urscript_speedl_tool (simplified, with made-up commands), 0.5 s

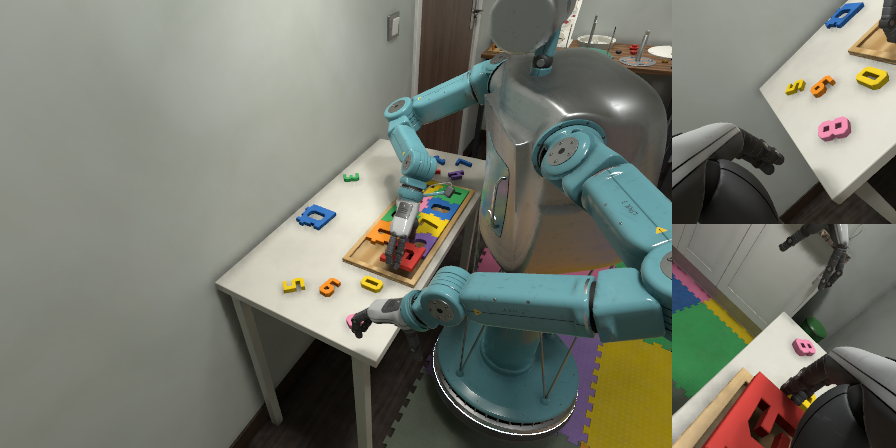R 125 715 802, -1 100 -1, -54 -2 -84, 86, tips 15 -5 124, 21 97 127, 4 94 125. L 56 662 490, 0 100 -1, 84 0 -54, 96, tips 15 12 123, 21 -106 124, 4 -106 125. Base. Camera 766, -4 61 79, 100 7 0

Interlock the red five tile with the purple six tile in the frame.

right: speedl(in_tool([-0.003, 0.005, 0.031, -0.02, 0.02, 0.02]), a=5)
right: rq_move(33)
right: set_thumb([0.000, 0.000, 0.000])
right: set_index([0.000, 0.000, 0.000])
right: set_middle([0.000, 0.000, 0.000])
left: speedl(in_tool([0.000, 0.000, 0.000, 0.00, 0.00, 0.00]), a=5)
left: rq_move(0)
left: set_thumb([0.000, 0.000, 0.000])
left: set_index([0.000, 0.000, 0.000])
left: set_middle([0.000, 0.000, 0.000])
set_base([0.000, 0.000, 0.000])
